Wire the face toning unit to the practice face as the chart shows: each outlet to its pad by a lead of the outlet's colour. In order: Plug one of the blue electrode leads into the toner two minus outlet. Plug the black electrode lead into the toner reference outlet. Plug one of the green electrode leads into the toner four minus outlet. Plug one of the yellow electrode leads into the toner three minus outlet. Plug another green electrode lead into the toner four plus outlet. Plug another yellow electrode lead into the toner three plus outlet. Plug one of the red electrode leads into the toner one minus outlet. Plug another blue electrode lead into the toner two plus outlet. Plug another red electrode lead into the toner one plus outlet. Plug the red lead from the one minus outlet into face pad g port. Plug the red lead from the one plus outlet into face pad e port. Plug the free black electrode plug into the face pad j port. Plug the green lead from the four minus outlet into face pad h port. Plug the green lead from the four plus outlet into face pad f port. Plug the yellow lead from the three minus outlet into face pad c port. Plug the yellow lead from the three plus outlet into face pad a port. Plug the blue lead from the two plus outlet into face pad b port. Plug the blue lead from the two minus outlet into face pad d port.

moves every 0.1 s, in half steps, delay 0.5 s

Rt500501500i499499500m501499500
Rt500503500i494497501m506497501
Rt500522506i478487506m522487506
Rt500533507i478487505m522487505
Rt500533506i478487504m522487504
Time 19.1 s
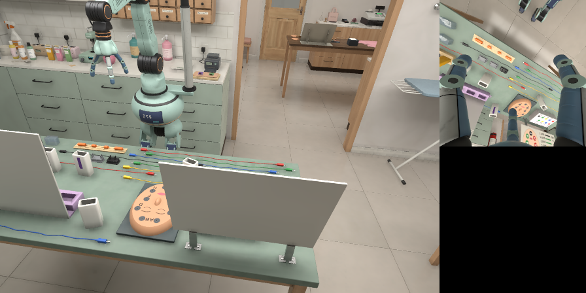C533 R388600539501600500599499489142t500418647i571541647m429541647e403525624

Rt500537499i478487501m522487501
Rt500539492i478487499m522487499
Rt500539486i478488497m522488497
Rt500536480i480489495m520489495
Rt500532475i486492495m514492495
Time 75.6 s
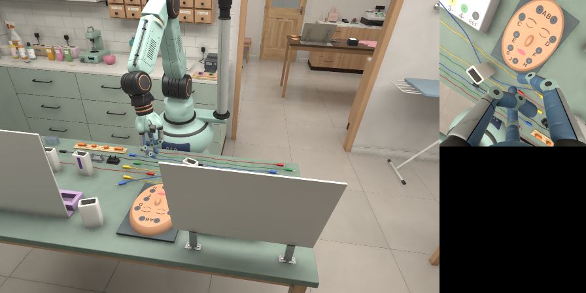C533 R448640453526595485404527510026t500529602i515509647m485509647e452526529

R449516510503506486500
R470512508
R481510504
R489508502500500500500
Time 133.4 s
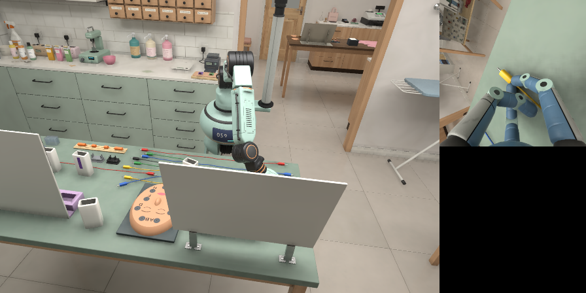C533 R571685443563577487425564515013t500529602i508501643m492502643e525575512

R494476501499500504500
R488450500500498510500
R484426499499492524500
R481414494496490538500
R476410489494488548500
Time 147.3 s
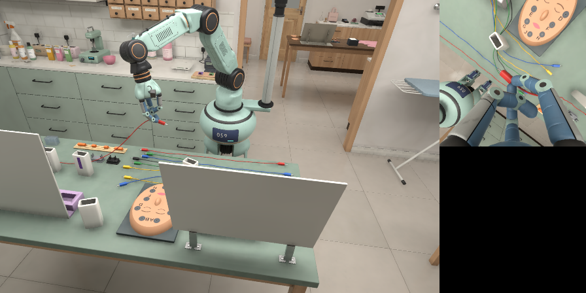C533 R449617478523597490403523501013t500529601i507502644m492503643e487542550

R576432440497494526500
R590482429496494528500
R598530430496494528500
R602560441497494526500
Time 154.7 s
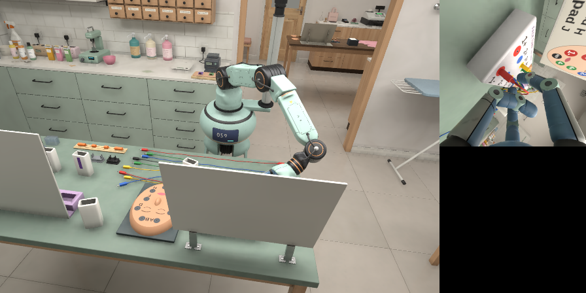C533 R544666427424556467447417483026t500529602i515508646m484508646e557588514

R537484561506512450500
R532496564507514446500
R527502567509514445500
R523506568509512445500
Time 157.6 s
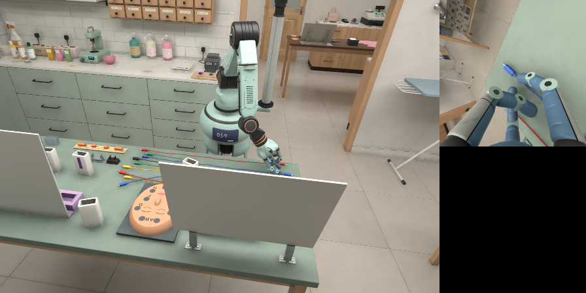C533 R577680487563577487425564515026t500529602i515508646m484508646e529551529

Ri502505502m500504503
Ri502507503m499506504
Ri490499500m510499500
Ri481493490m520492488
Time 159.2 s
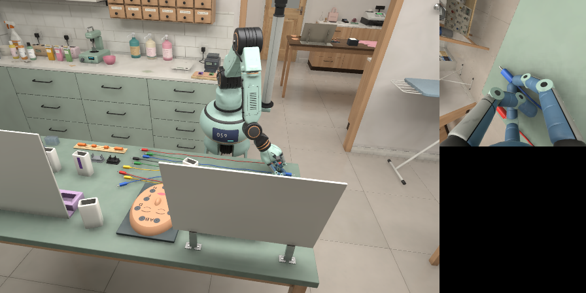C533 R581685486563576487425565516013t500528602i509503644m494502643e532556525

R479420475497488536500
R478422467494488538500
R476424458494488540500
R472420449495488544500
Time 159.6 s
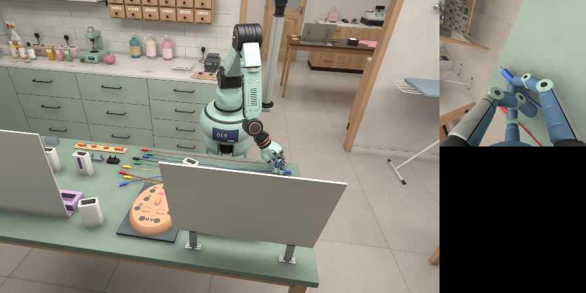C533 R580680486561578487424563515014t500529602i508503644m493502643e531552529

R464420437494486548500
R458420424493486554500
R454430413493486556500
R452440406493484556500
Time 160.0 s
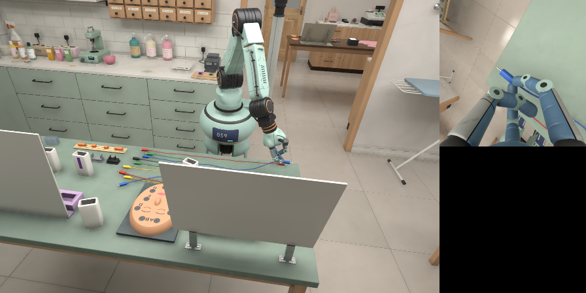C533 R575663481542590489410543507013t500529602i507503643m494503643e531540542

R451456402493484554500
R449472398493484556500
R447494397493486556500
R447512397493486554500
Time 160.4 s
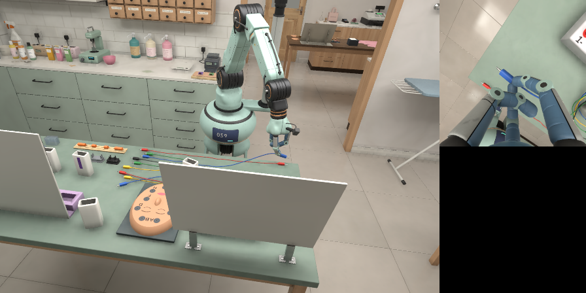C533 R567646468511599487401511496013t500529602i507503643m494503643e533538545

R449532400493484556500
R450552406493482556500
R456572417493482554500
R463582433492484549500
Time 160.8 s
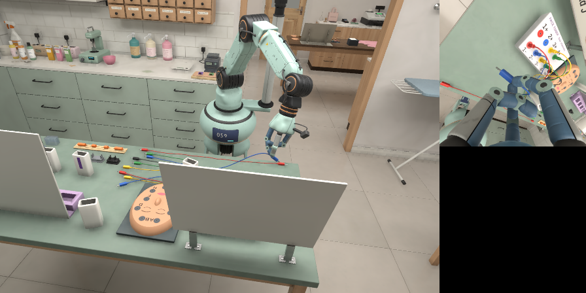C533 R555636447474595482405472484013t500529602i507503643m494503643e540548535

R473578454494488540500
R481562472495492525500
R487544485497494514500
R491530492499496506500
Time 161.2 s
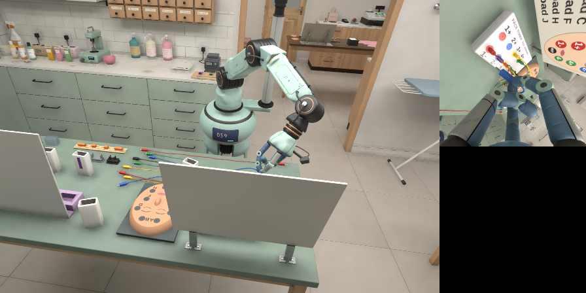C533 R543642426443578474426437476013t500529602i507503643m494503643e547569520

R496518497
R498512498500500502500
hold
hold
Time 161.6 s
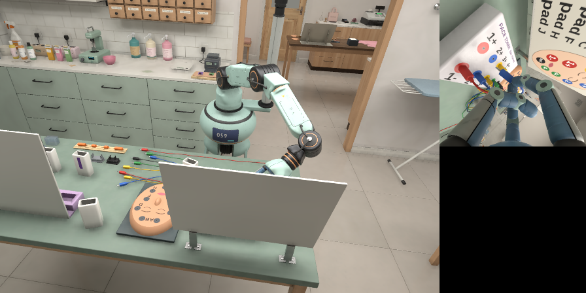C533 R536656415426558466448419474013t500529602i507503643m494503643e551589512

hold
hold
R487510502498500500500
R477518501496500499500
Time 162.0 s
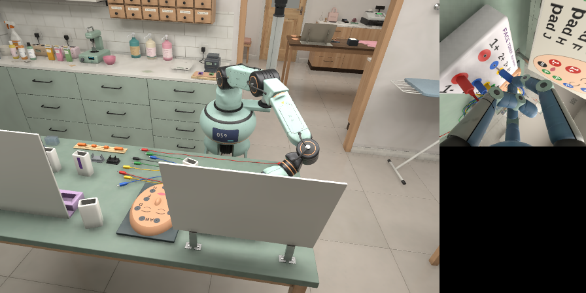C533 R535660414425556465451417473013t500529602i507503643m494503643e551593511

R477516501
R485512503
R491510502
R498508502
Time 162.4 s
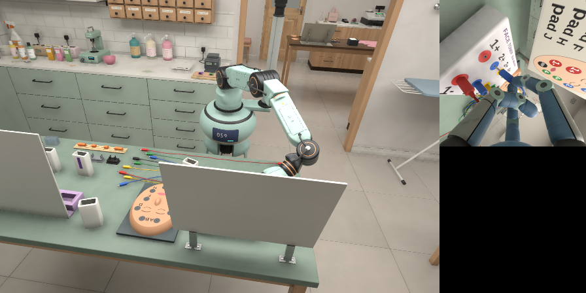C533 R534661414425556465451417473013t500529602i507503643m494503643e551593511

R504504501
R510504502
R512504502
R513502505
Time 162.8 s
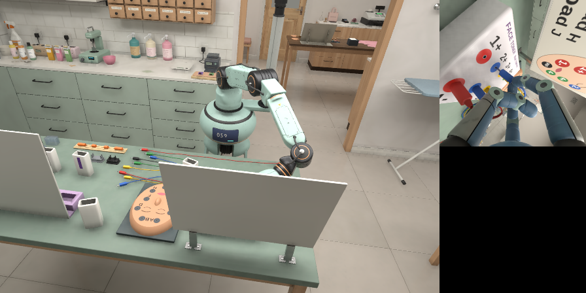C533 R530664414425555463451417475013t500529602i507503643m494503643e549592510

hold
R504502501
hold
hold
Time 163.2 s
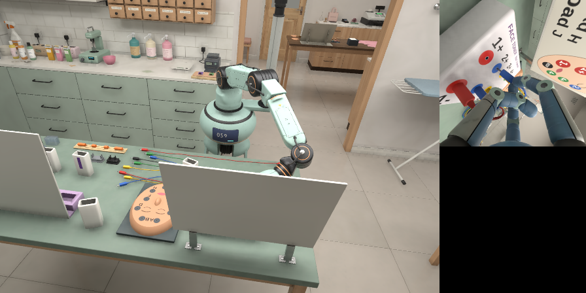C533 R531665414425555463451417475014t500528602i507505644m494505644e549592510

R502508500
R504514501
R506520501
R506524501
R506524501t500500499
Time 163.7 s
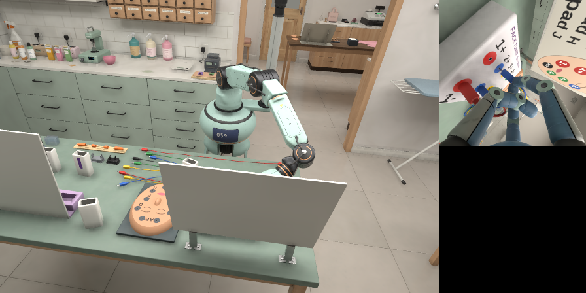C533 R532665415425555464451417475014t500529602i507505644m494505644e550592511

R506524501m509493494
R498522500i491491494m509491494
R490516500i491490494
R490498498
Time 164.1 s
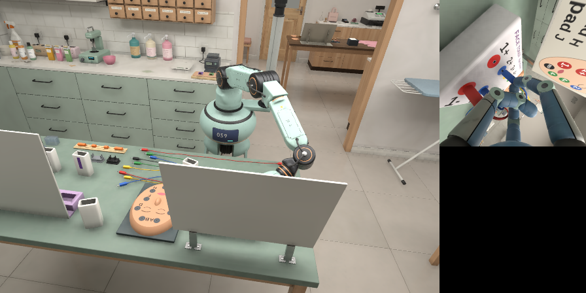C533 R533667415425555463451417475016t500528602i507507644m494507644e550594510

R493486496t500500501i491492494
R495488497i491495495m509495495
R498494498
hold
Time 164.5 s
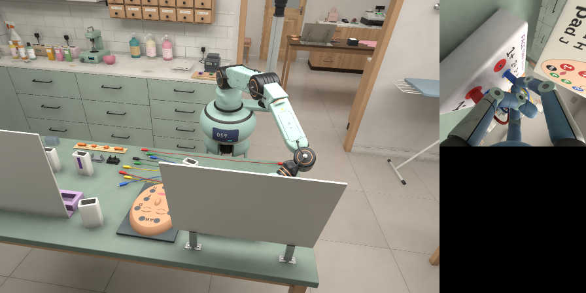C533 R534669415425555463451416475019t500529601i507510645m493510645e551596510

hold
Rt500500499i509505501m491505501
Ri509505499m491505499
Ri509505499m491505499
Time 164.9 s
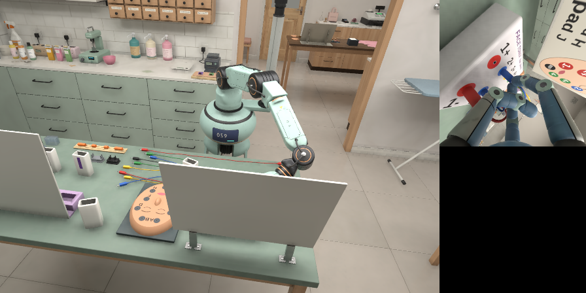C533 R532667415425556464451417475012t500529602i507502643m494502643e550594510

Ri508505502m491505502
Ri503503503m497503503
Rt500500501i500501503m500501503
Ri498500502m502500502
hold
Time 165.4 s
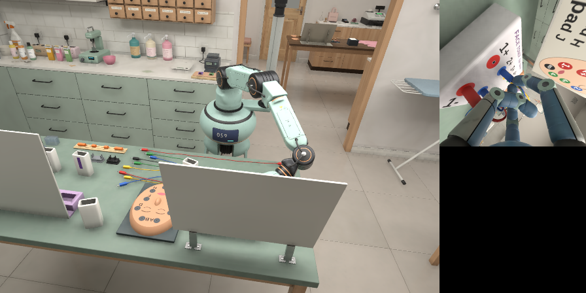C533 R532667415425556464451417475019t500529601i511505643m489505643e550594510

Ri498500501
Rm501500500
hold
hold
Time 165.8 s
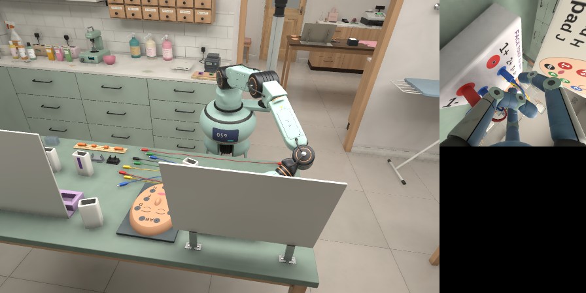C533 R532667415425556464451417475028t500529602i517509645m483509646e550594510

R512484511501500496500
R526464522502502492500
R537442538504506480500
R538430553507510467500
R537422569507512456500
R538424583508514451500
R538432595511514447500
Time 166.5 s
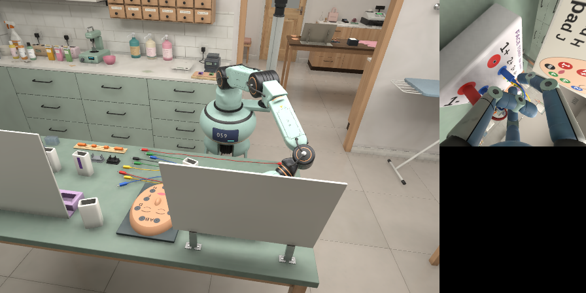C533 R533666416426556464450417475026t500529602i515509647m485509646e550592511

R536448603511514445500
R534464611511516445500
R532482613511516447500
R531500617511516445500
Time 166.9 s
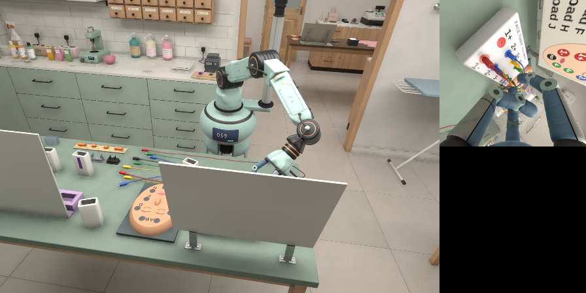C533 R542652426438572469432431476026t500529602i515509647m485509646e549572519

R531516617511514445500
R530532612511514445500
R529546608511514445500
R527560599513514447500
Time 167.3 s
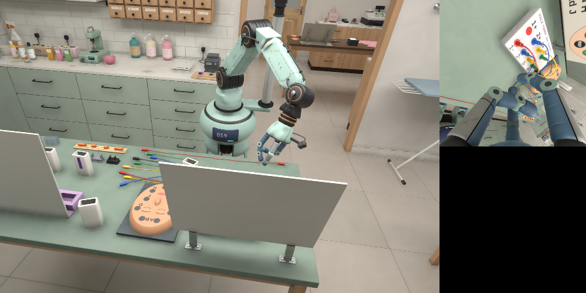C533 R551641449467592479409463481026t500529602i515509647m485509646e540548535

R524568591510514449500
R522570574510512453500
R516570560508512459500
R514574550508512461500
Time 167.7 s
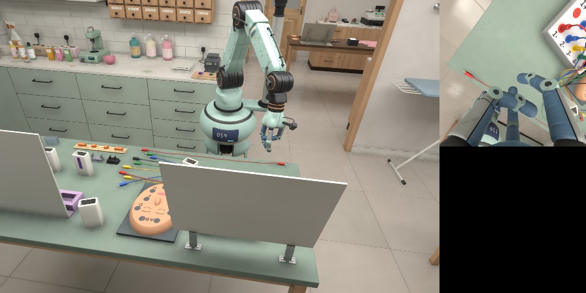C533 R559644474504599487401502490026t500529602i515509647m485509646e531535551

R514576544506510460500
R512570531504508468500
R511556518502506480500
R510540510500504490500
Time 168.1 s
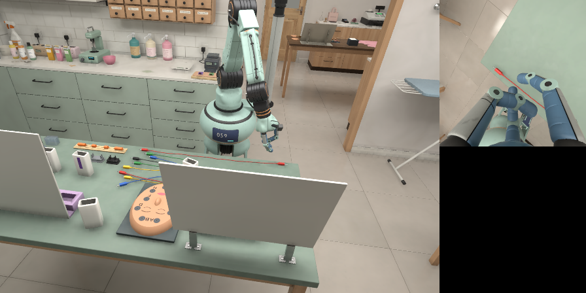C533 R566657493538592491408538500026t500529602i515509647m485509646e527533553

R507526506
R504518503500500498500
R502510500
hold
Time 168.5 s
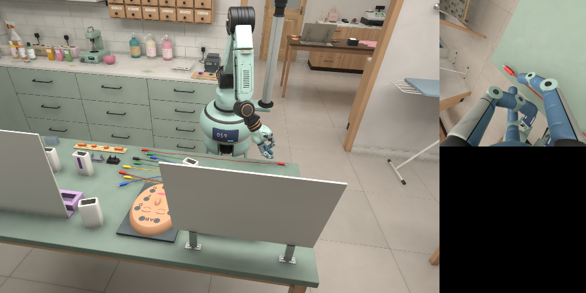C533 R569672503560580492421560509026t500529602i515509647m485509646e525541540

hold
hold
hold
R511506506500498500500
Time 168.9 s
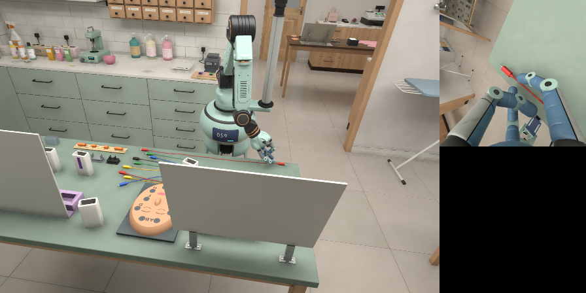C533 R571679504564577491424564511026t500529602i515509647m485509646e526547533

R522510513
R525516509500498500500
R520518502
R516520499
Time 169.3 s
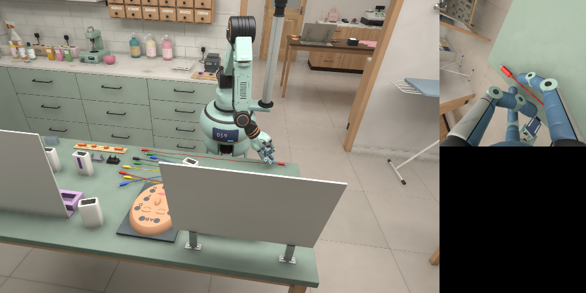C533 R571679504564577491424564511026t500529602i515509647m485509646e526547533

R515518499
R511512498
Rm500501501
Ri502503502m499503502
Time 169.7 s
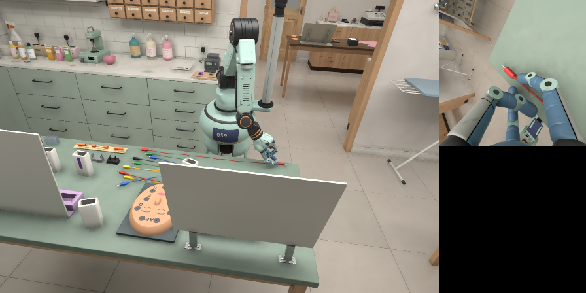C533 R575682506564577492424564509026t500529602i515509647m485509646e528549531

Ri504505502m498505503
Ri492498500m509497500
Ri481491488m519492489
hold
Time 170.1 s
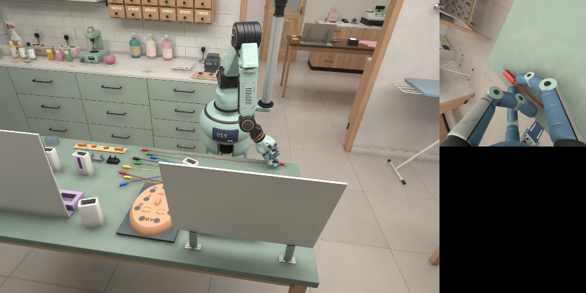C533 R578685506564577492424564509024t500529602i514507646m486507645e531552529

Ri487495491m512495491
Ri488500494m511499494
hold
Ri489501494
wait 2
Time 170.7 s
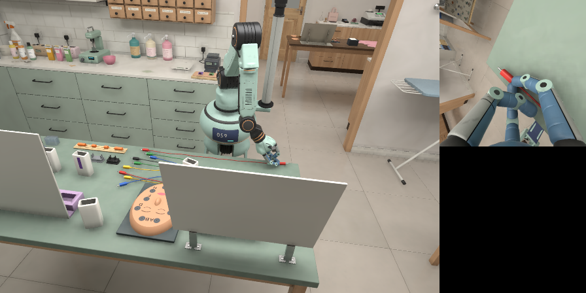C533 R578685505564577492424564509012t500529602i507501642m494501643e531552529

hold
R494478499500498502500
R489454496499496506500
R484430487494492517500
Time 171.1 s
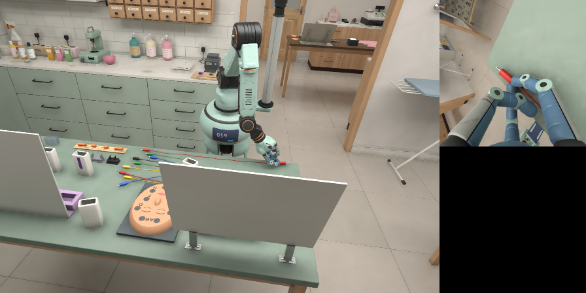C533 R578685505564577492424564509012t500529602i507502642m493501643e531552529

R482418478490488527500
R482416468489486533500
R484422460489486534500
R483428452487486534500
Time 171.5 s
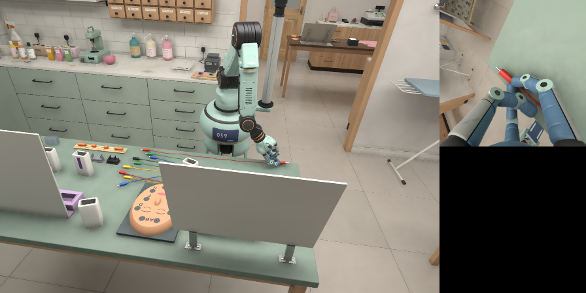C533 R578683505563577492424564509012t500529602i507502642m493501643e530551530

R483430445487486534500
R479430434486484538500
R475428421485482544500
R474432409484482548500
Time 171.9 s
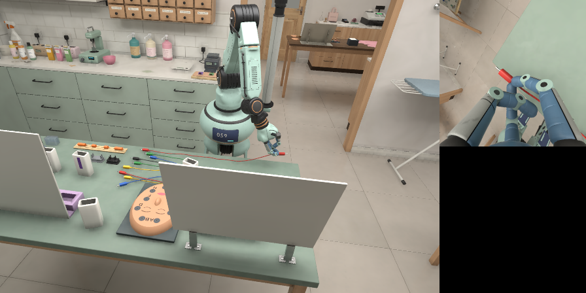C533 R574667501550586492414551499012t500529602i507502642m493501643e529537546

R471440402482482547500
R471452394482480547500
R469464392482480547500
R470478388482480549500
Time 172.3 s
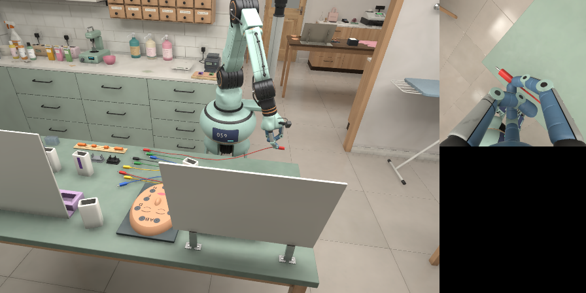C533 R569652489528595487405526485012t500529602i507503642m493501643e529532556

R470492388482482547500
R470510388482480547500
R469524390482480547500
R470542396482480547500
